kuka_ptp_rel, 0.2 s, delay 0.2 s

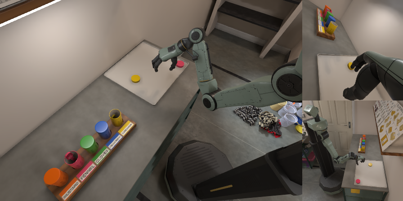R joints -9 22 116 39 -110 -48, 552 212 137, 12 6 -99, 20 98 9, 71, tips 19 11 149, 31 101 150, 8 101 150, -14 49 80. Torso joints 576. Base. Camera -75 526 822, 52 -20 -83, -31 -95 4

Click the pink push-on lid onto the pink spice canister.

PTP_REL {A1 4.90, A2 3.39, A3 -8.63, A4 0.59, A5 -0.36, A6 -6.33}
GRIP(71.2)
